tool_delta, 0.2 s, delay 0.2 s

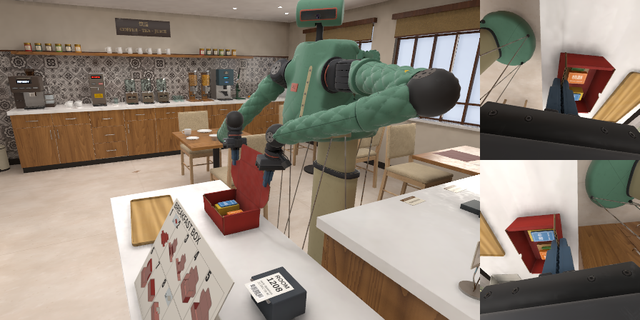R -21 441 1384, 2 98 -22, 85 10 52, 2. L 107 441 1110, -15 98 16, -94 -10 -32, 2. Base. Camera 1499, 0 29 96, 100 0 0

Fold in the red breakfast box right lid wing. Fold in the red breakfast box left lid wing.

R497487500493500465501 L497513501507500535502 B500500500
